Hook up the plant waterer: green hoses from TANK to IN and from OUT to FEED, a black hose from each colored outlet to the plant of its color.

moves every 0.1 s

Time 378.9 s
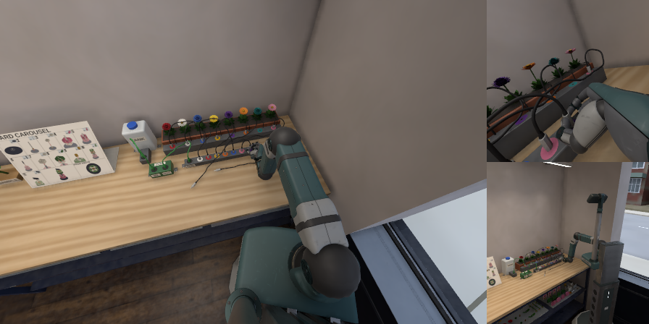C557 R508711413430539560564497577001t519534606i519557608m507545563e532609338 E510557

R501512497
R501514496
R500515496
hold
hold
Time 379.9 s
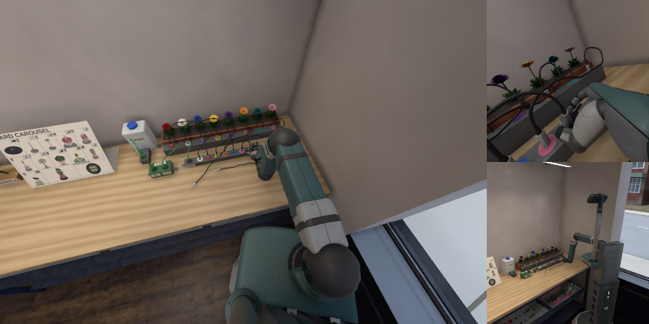C557 R508712412430540559564497577002t521534606i520558609m507545563e532610338 E510557

R500498499t500497500i499503500
Rt500495499i499504499
R500499500t498493501i499507499m500499505
R500499499t498497500m500499506
R503497498t498500501i499503500m500500506
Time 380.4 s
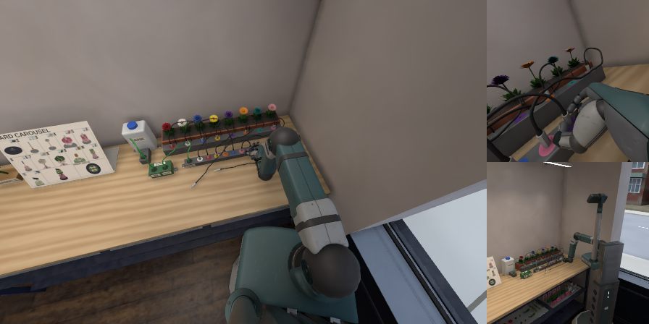C557 R508712412430539559564498577012t519528606i518566608m507544568e532609338 E510557

R506494495500501500500m500500506
R509491492t499501500m500500505
R513487488500502500500
R521485478499502497500m500500502
R527484468498502493500i500499500
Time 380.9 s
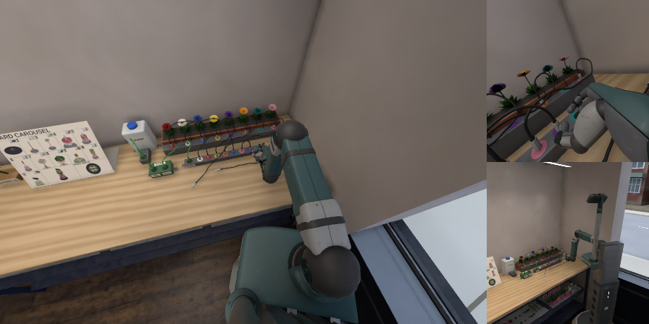C557 R517706403433543561566496575011t518529606i517566608m507544574e535601338 E510557

R525481461497500488500
R515476459495496484500
R494468466495491483500
R473462475495487483500
R461461482495484484500
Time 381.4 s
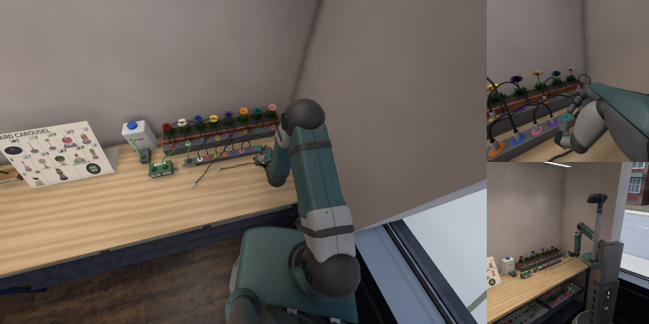C557 R516690385442566548552485584010t518529606i517565608m507544574e536577330 E510557

R456462485495483484500
R454468486496481484500
R452476486497480484500
R451485486497480484500
R451493485498480484500
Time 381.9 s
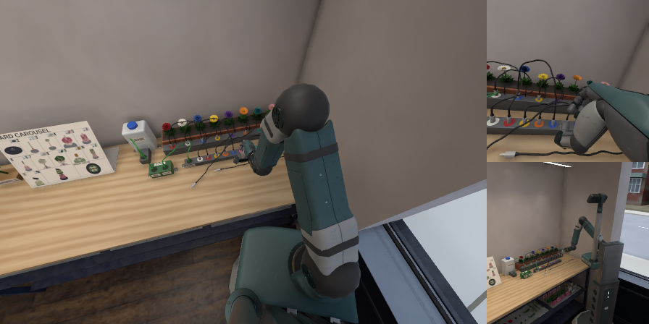C557 R492678377453585524513480597010t518529606i517565608m507544574e526557314 E510557

R451500485498479485500
R452504485499479485500
R452506485499479485500
R452507485500479486500
R453509485500479486500
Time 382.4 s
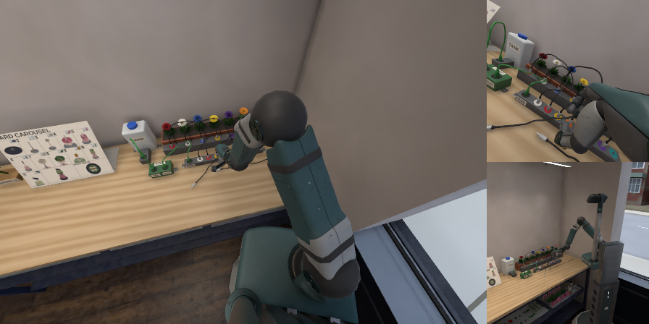C557 R467681368473596508469484594010t518529606i517565608m507544574e515556308 E510557

R453512485500479486500
R453519485501479487500
R454527485502479487500
R459536487502481489500
R464543488501484491500
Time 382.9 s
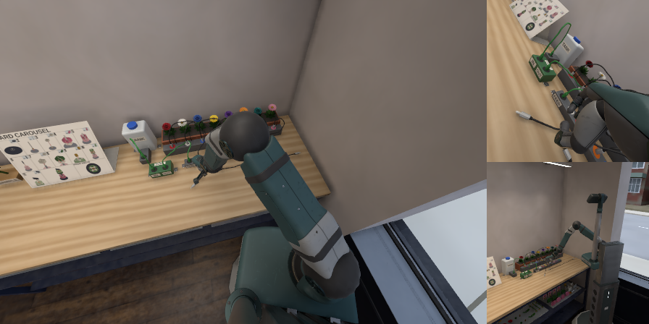C557 R445696361495600504433494574010t518529606i517565608m507544574e501567307 E510557

R470544489501486492500
R475541491501488494500
R481532493501492496500
R488521495501495498500
R494510497501497499500
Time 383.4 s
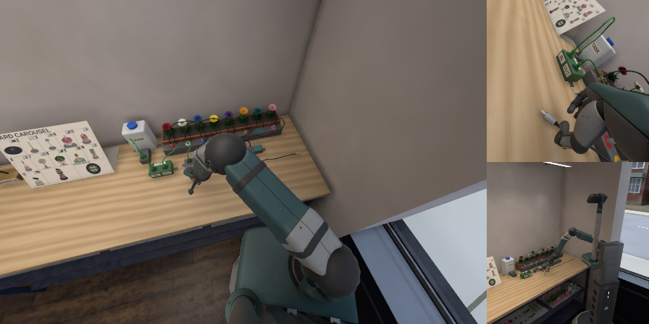C557 R435713357504600506421500562010t518529606i517565608m507544574e490584309 E510557

R498503499
hold
hold
R499509499500499500500
R498518498501498499500
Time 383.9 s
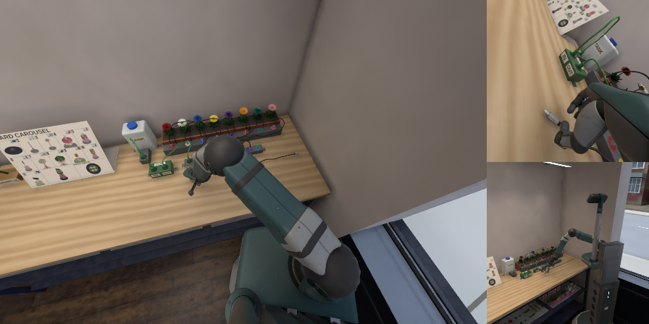C557 R434717357505600506420500560010t518529606i517565608m507544574e489586310 E510557

R498519498
R499517499t500504500i501495500
R500512499
R500508499t500504500i501495500
R500505499i500495500
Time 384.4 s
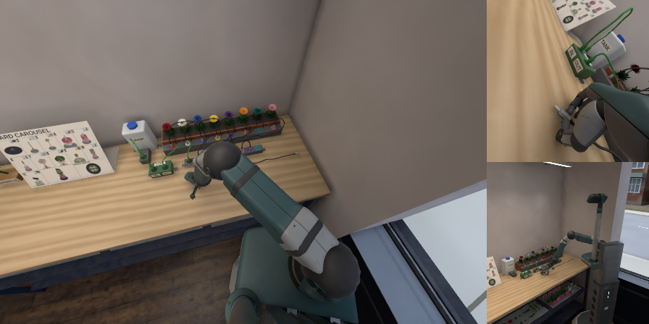C557 R434724357505600507420500560004t518533606i518560608m507544574e487593310 E510557

R500502500t500502500i500495500
Rt500498500i500499499
R501501500t500499499m500500498
Rt500500499m500500497
Rt500503499i500497499m500500497
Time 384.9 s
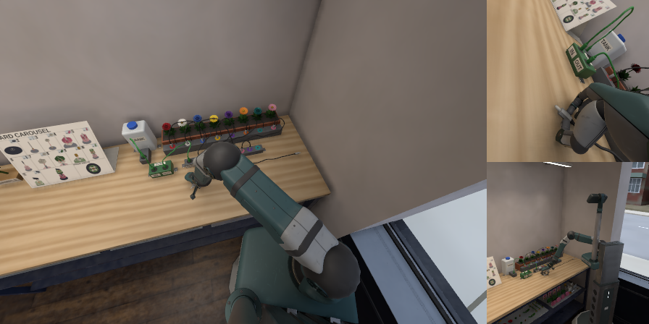C557 R434724357505600507420500560004t518532606i518558607m507544572e487594311 E510557

Ri500497500m500500497
R500501500500501501500m500500497
R501501501498507506500t500501500
R502501502495514511500
R502502502494518513500
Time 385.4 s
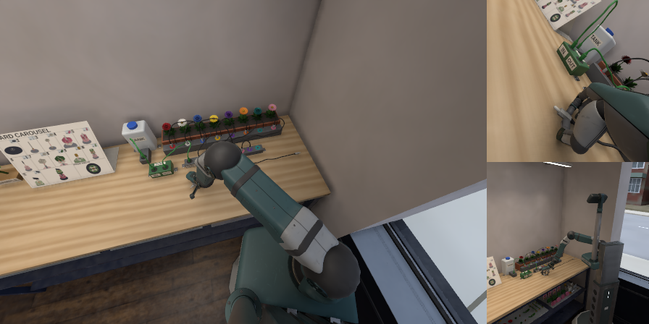C557 R433724357497600503427496568002t518533606i518558608m507544568e487594311 E510557

R502502502494518514500
R502502502494518515500
R502502502493518516500
R502503502493517516500
R502503502493516516500
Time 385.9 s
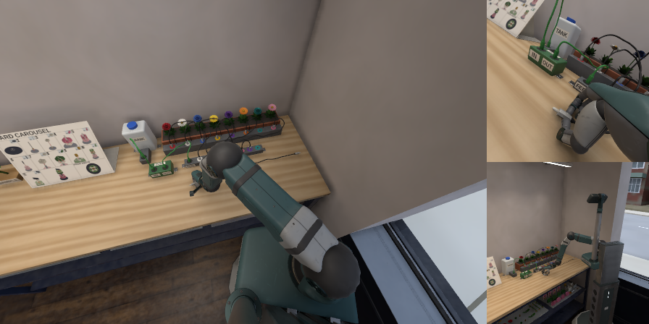C557 R433724358466594496459489590002t518534606i518558608m507544568e488596313 E510557

R501503502493516516500
R501503503492516516500
R502504503492515517500
R502504502492515517500
R501503502492514518500
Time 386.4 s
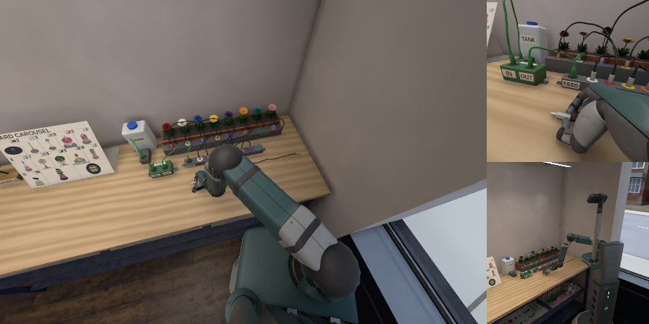C557 R432724359438578497489495599002t518534606i518558608m507544568e488601314 E510557

R501503502493513517500
R501503502495508511500
hold
hold
hold
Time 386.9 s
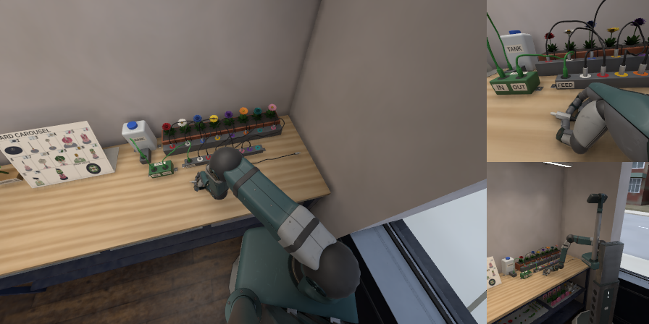C557 R432724360428569499499500600002t518533606i518558608m507544568e488605315 E510557

hold
Rt500503498i501496498
R500500499t501508496i502492496
R500495499t501513493i503487493m500500499
R500486500t501515493i502485492m500500497
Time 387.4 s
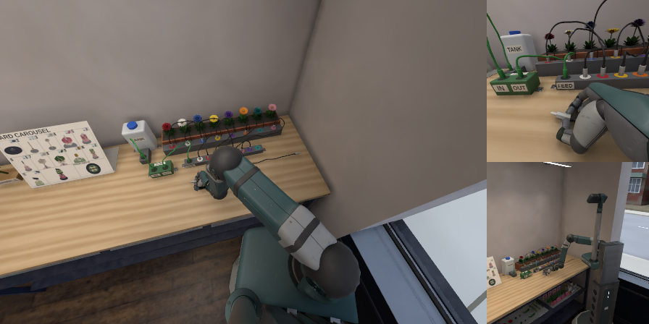C557 R433722359428569499499500600001t518534606i518557607m507544567e489603315 E510557

R502474502502499499500t501513494i503488494
R503464505503498497500m500500497
R505453509505498496500i502488493m500501498
R507445512507497494500m500501498
R510442515508496492500t501514492i501487492
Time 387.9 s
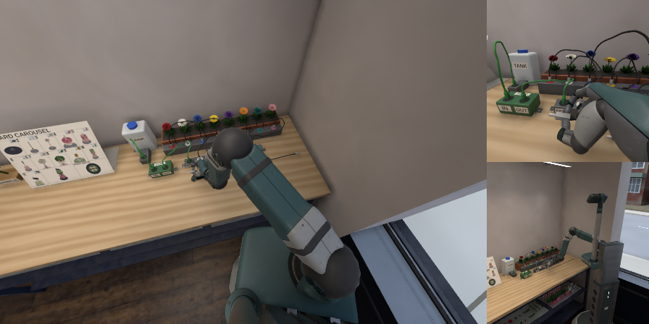C557 R436698364434575503494491599001t516534607i524555608m507545563e494584313 E510557

R511444518510495491500t503515491i498487491
R515453523514493487500t504515491
R519463529517491484500
R520475531517491483500
R521485531517491482500
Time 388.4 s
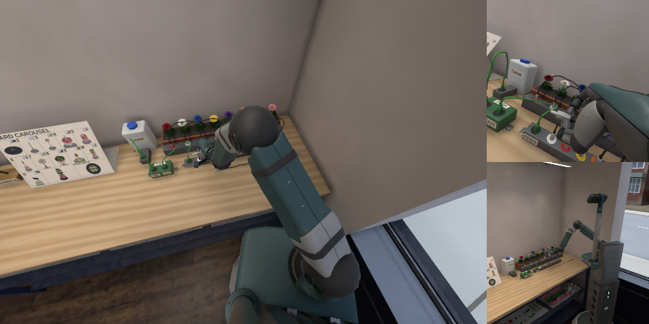C557 R446678379455587518474468591001t518534606i519556608m507545563e505566310 E510557

R521492531517491481500
R521495530516491481500
R521496530516491481500
R521496530516491480500
R521496530516491480500
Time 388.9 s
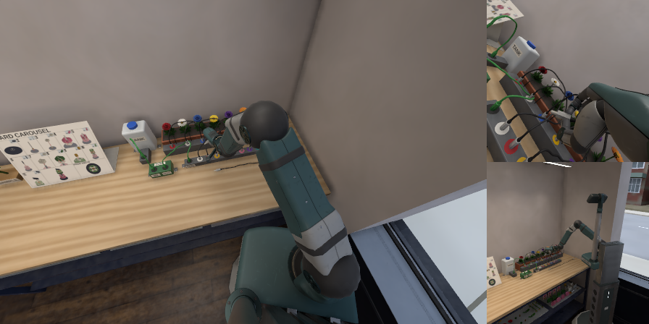C557 R458675397484590541445457572001t518534606i519556608m507545563e510566314 E510557

R521496530516492480500
R521496530515492479500
R520496529514492479500
R520497529514492479500
R521500529514492479500
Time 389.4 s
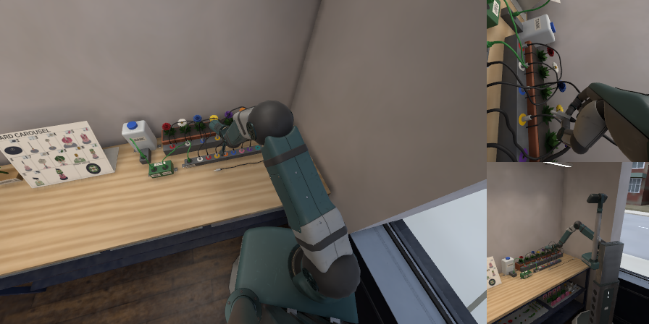C557 R470673414509576564420467550001t518534606i519556608m507545563e514570319 E510557

R521506530514493478500
R519514531514493478500
R517528532512494480500
R514540530510495482500
R510541523508496487500
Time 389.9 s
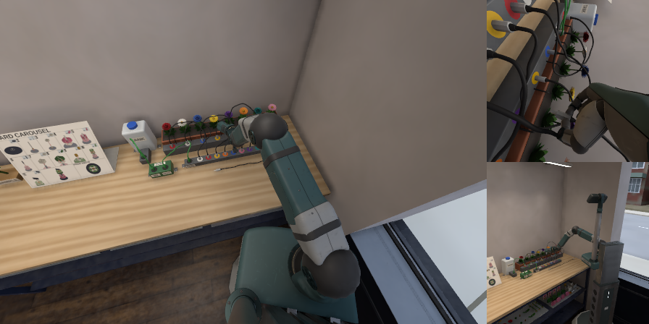C557 R479686431525554580407491535001t518534606i519556608m507545563e516586328 E510557

R506535516505498492500
R503525510503498495500
R502517505502499497500
R501509502
hold
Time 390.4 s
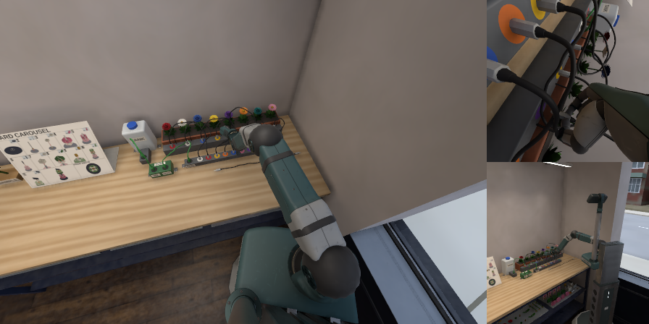C557 R481696436527548583406496533001t518534606i519556608m507545563e516600332 E510557

hold
hold
R505501500502500500500
R511502500503501500500
R513505500503502501500
R512507500
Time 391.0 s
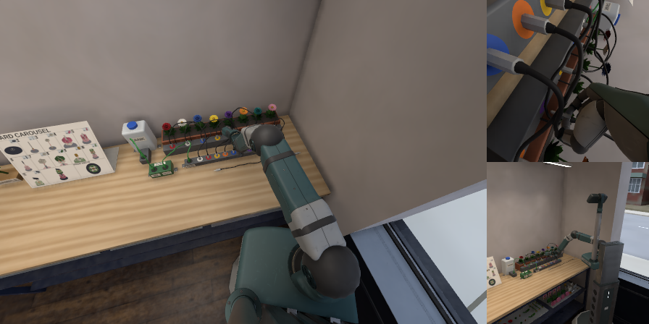C557 R485697436528546584406494534001t518534606i519556608m507545563e517601333 E510557

R507508500501501500500
R502507501
R498505502
R494502502500499500500
R491500502
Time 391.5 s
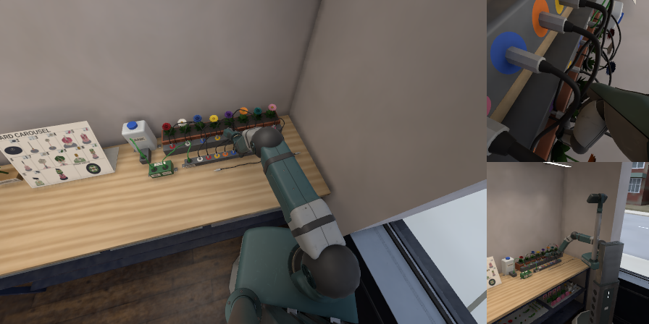C557 R486700436529545585406494535001t518534606i519556608m507545563e517605333 E510557

R491500501
R491500499500499501500
R491500498501499500500
R491500498501499500500
R491500498500499500500
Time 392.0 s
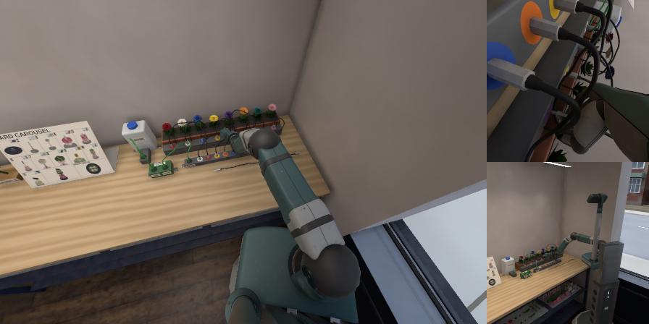C557 R481700436526545586406493532001t518534606i519556608m507545563e516606333 E510557

R492500498500499500500
R494500498500499500500
R500500498500500500500
R507499499500501500500
R511498501
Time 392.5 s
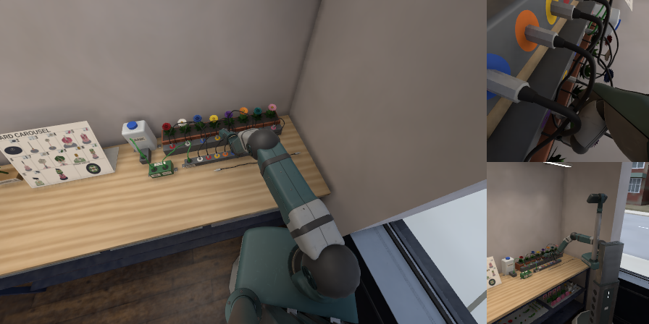C557 R480700435526545586405493532001t518534606i519556608m507545563e515605333 E510557

R511498501500502500500
R507499500
hold
hold
hold
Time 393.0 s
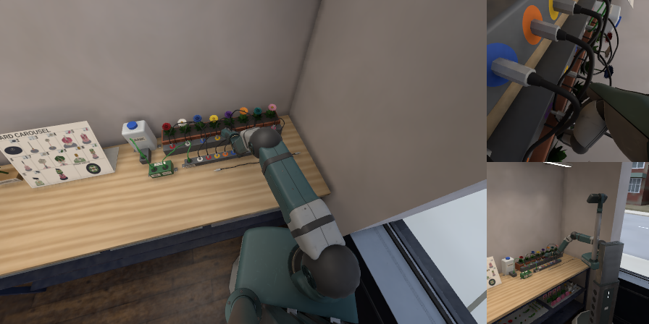C557 R483699435527545585406493533001t518534606i519556608m507545563e516604333 E510557

hold
R500500500499500500500t502517490i503484490
R500501500497500500500t502518490
R500503500i503483489
R500505500
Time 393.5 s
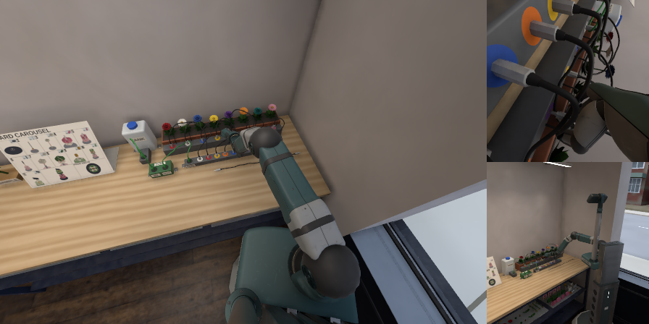C557 R483700435527547584406494534001t517534607i519556608m507545563e516604333 E510557

R501508499500500500500
R501509499
R501508499
hold
hold
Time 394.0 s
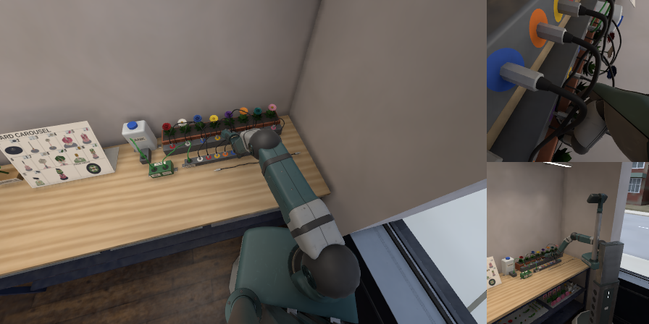C557 R482702436527547584406494534001t516534606i519556608m507545563e516606333 E510557

hold
R502506499
R502508500t504520488i503482488
R502510500
R502512499
Ri504481488
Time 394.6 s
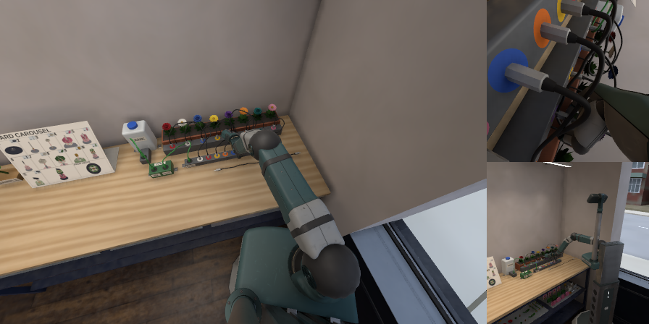C557 R483703436527546584406494534001t516535606i519556608m507545563e516607334 E510557

R502510499
hold
hold
R502507499
R502504499t505519489
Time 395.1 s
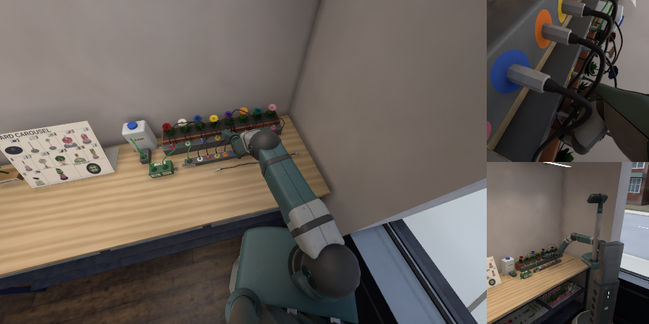C557 R483703436527547584406494534001t515535606i519556608m507545563e516607334 E510557

R501501500t504514493i503487492m500500502
R501499500t503502499i501499497m500499507
Rt501495501i499508500m499500508
Rt501493501i499509500m499500505
R500500501t501493502i499508501m500500505
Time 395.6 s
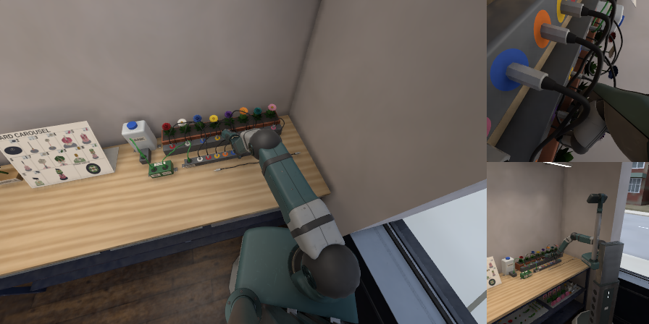C557 R483703435527547584406495534008t517531607i518563607m506544570e516606333 E510557

Rt500495500i499503500m500499504
Rm500500504
R500500500t500499499i500499500m500500503
hold
Rt501501499
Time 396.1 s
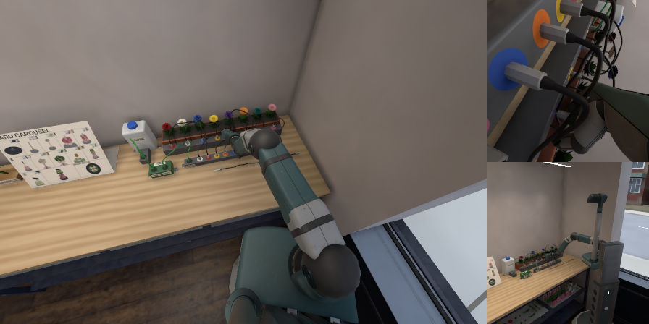C557 R483702435527547584406494534013t517526606i517566608m506543575e516606333 E510557

hold
Rt501501500
hold
Rt500501500
Rt500501500m499501501
R500500497498500499500
R500501491494500498500m500501500
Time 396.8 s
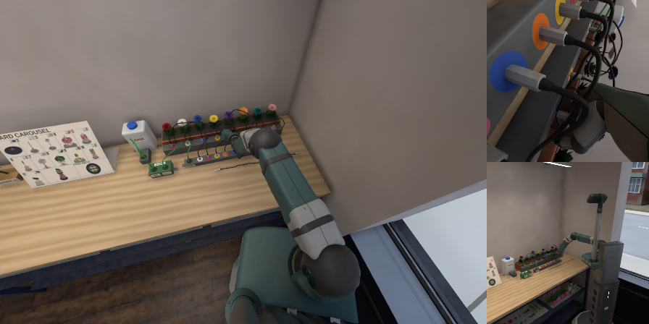C557 R483703435527548583406495534011t518528606i517566608m506543575e516605333 E510557

R501502488491500498500
R502504487491500498500
R502508489492500498500
R501509495495501499500t500500501
R500508500497501500500
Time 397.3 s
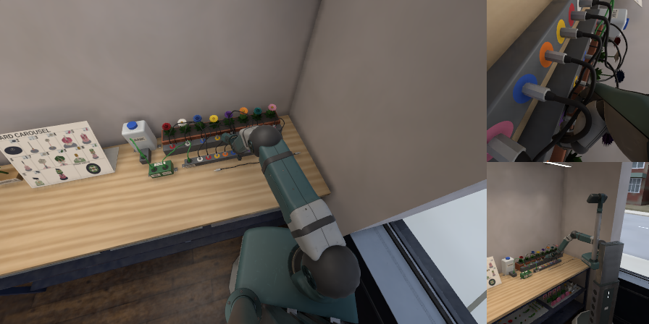C557 R483707429529558576406503534011t517528607i517566608m506544575e516601332 E510557

R500504504
R500502506
R500502507
R501502508
R501502508i500502502
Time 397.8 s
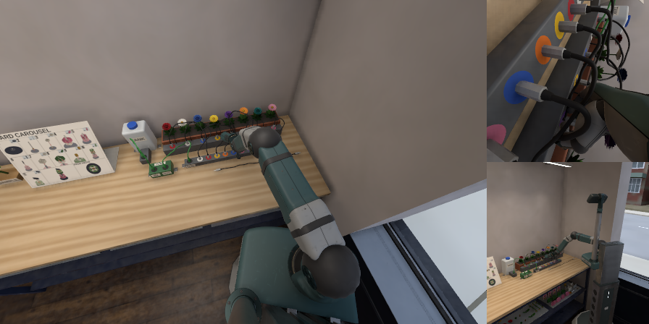C557 R482707432530559575406503534010t517529607i518564606m506544575e516604333 E510557

R501501506t501500499
Ri499503502
R502502503i499503502
Rt500499500i499503502
hold
R502500503501500500500i499503502
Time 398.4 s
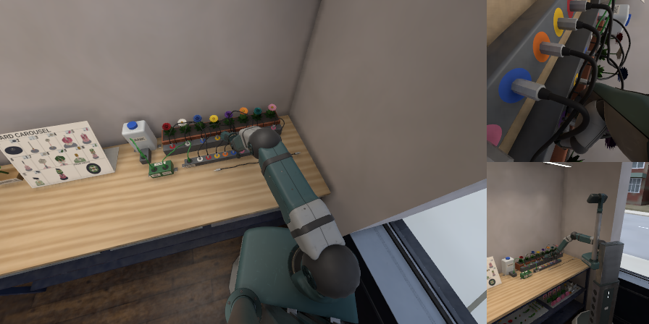C557 R482707433530559575406503534011t518528606i518565607m506544575e516604333 E510557

R502497504502500501500
R502494505504500502500i499503502
R502493504506500502500
R502493504507500502500i500499499
R502495505507500502500i501498498
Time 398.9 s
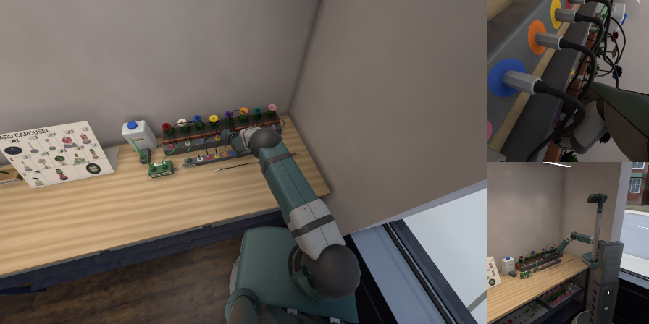C557 R482704435528553580406498535013t518528606i517567609m506544575e516605333 E510557

R501496505505500502500
Ri500499499
R501500502501500500500
Rm500499499
Rt500501501i500500501
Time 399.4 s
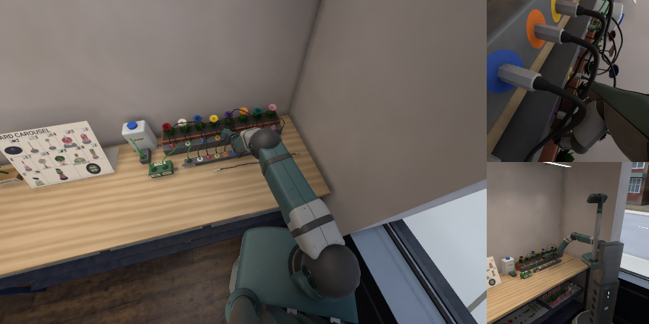C557 R482703436528550582406495534012t518528606i518565607m506544574e516606333 E510557

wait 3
Rm500500501
Rt500500499
R501498501t499500499
R501494501t500505499i501495500
R500492501
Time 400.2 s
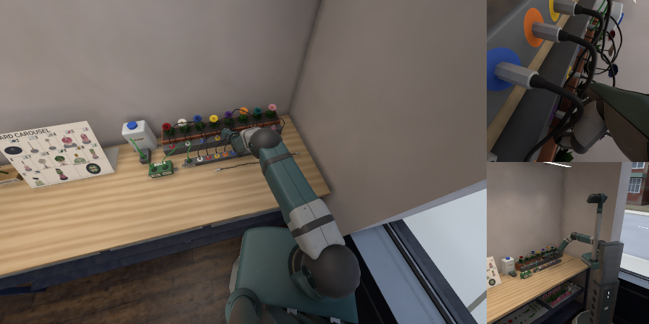C557 R483702436528550582406495535009t517530606i518564608m506543574e516605333 E510557

R500491501i500495500
Rt500501500i500495500
Rt500496500i501495500
Ri501495500
Ri501495500
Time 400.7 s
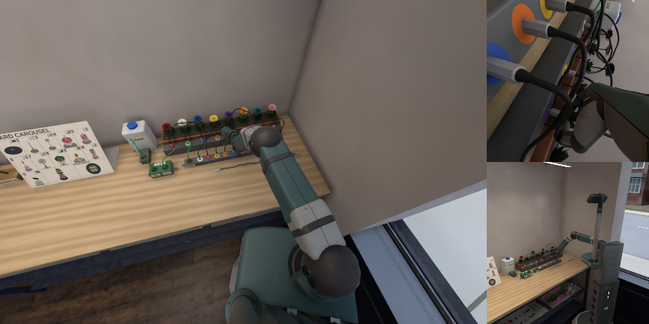C557 R483699436528550582406495535004t518530606i519556608m506543574e517603333 E510557

Ri500495499
Rt500504499i500497498m500501499
Rt501509497i501494495m500500497
R500501500t501514494i502490493m500500497
R501503499t501512495i502490494m500500497
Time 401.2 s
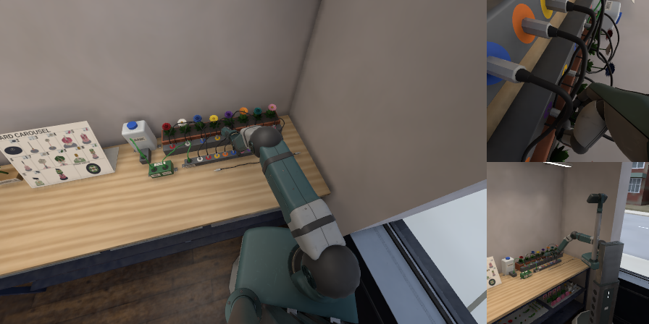C557 R483699436528550582406495535000t517534606i519552607m506544572e516603333 E510557

R501505498t501512495i502489494m500500497
R501508498t502513494i502487493m500500497
R501511498i502487492m500500497
R501514498t503513493i503486491m500500497
R501516498m500500497
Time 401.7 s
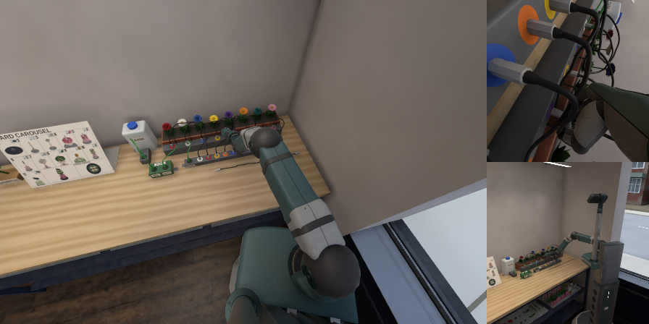C557 R483701437528549583406494535000t516536605i519552607m506544569e516605334 E510557

R502518498
R502520498t503513494i503486492m500500497
R502517497
Rm500500497
hold
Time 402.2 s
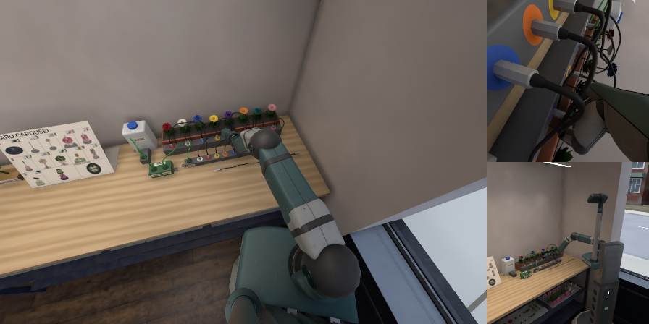C557 R482702437527549583407493535000t515536605i519552607m506545565e516606334 E510557

hold
R502512497
R502507498m500500499
R502503499t503508496i502492494m500500502
R502499499t502500500i500504499m500500504
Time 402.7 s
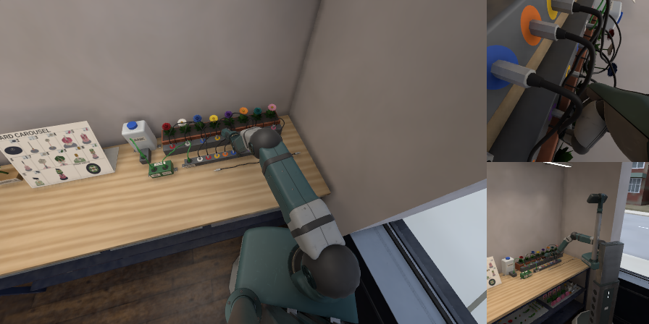C557 R483701436528550582406494535000t516536605i519552608m507545564e516605333 E510557

R501499499t502494501i499512500m500498508
R501499500t501492502i498512500m500499508
Rt501492501i499509500
R500498500500500500500i499503500m499501505
R499496497m499501504
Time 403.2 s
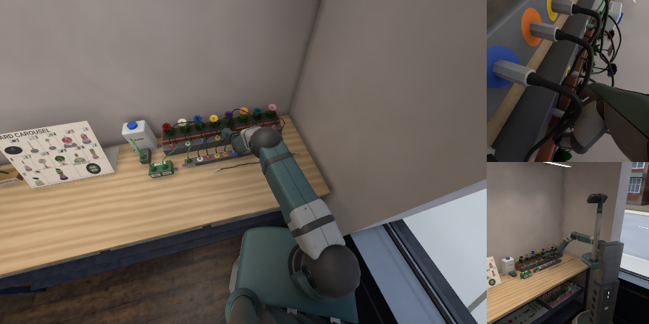C557 R483701436528550582406495535012t518527607i517566607m506543573e517604333 E510557

R498493494
R497489488500499500500i500499500m500501502
R495483483500498500500m501500500
R494473474499498501500t500501500m500500499
R495464466497498501500t500502500
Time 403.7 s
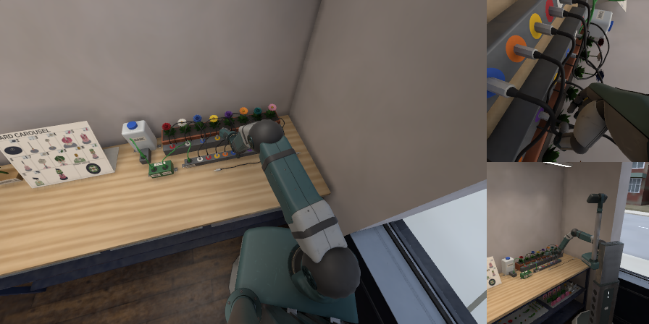C557 R481692427525551582406495532013t518527607i517565608m506544575e515592330 E510557

R498458461496499502500m500500499
R504458461495500503500
R522465468492504503500
R541475477490509504500
R554488489490513505500
